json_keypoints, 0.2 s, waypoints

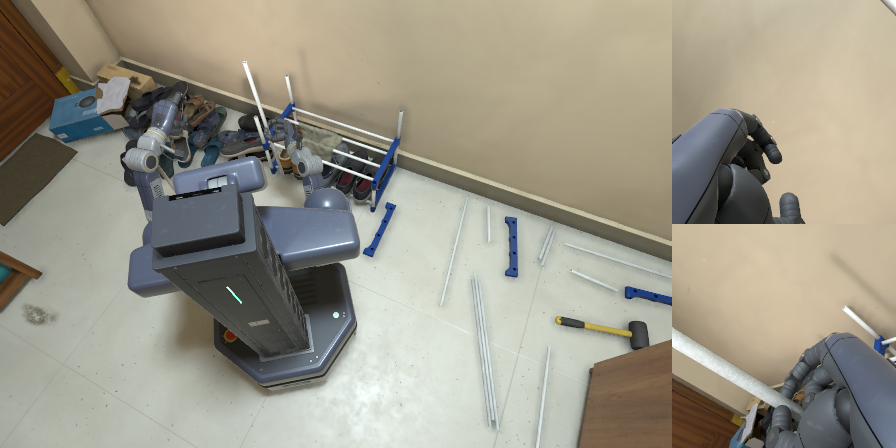R 546 -55 553, 46 89 -1, 89 -46 -1, 1, tips 17 34 106, 19 54 108, 6 45 63, -10 43 56, -22 42 51. L 561 171 678, 74 -40 -54, -48 26 -84, 17, tips 17 -24 106, 17 -70 108, 6 -43 74, -10 -41 66, -21 -39 60. Base. Camera -450 -185 1586, 48 -4 -88, -18 -98 -5
{"right": {"points": [491.4, -161.3, 554.4, 537.3, -50.0, 553.3, 555.5, -59.4, 553.0], "thumb": [17.5, 34.3, 106.1], "index": [18.7, 54.5, 108.5], "middle": [6.4, 45.3, 62.7], "ring": [-10.2, 42.9, 55.6], "little": [-21.9, 41.8, 50.6]}, "left": {"points": [472.0, 218.5, 743.7, 551.6, 175.4, 662.8, 569.5, 165.6, 694.2], "thumb": [17.0, -24.2, 106.1], "index": [16.9, -69.8, 107.6], "middle": [6.4, -43.5, 74.0], "ring": [-9.7, -40.6, 66.4], "little": [-21.1, -38.8, 59.8]}, "base": [0.0, 0.0, 0.000]}

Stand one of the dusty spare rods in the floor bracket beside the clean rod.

{"right": {"points": [493.2, -157.0, 556.1, 539.2, -45.7, 556.0, 557.0, -54.9, 555.9], "thumb": [19.6, 49.9, 95.8], "index": [23.9, 33.6, 93.3], "middle": [6.4, 45.3, 62.6], "ring": [-10.6, 42.3, 56.1], "little": [-21.6, 41.8, 50.7]}, "left": {"points": [472.0, 218.3, 743.9, 551.6, 175.1, 663.0, 569.5, 165.4, 694.4], "thumb": [16.6, -24.3, 106.0], "index": [16.8, -69.6, 107.6], "middle": [6.4, -43.8, 73.4], "ring": [-9.8, -40.6, 65.8], "little": [-20.9, -38.8, 59.8]}, "base": [0.1, 0.2, 0.000]}
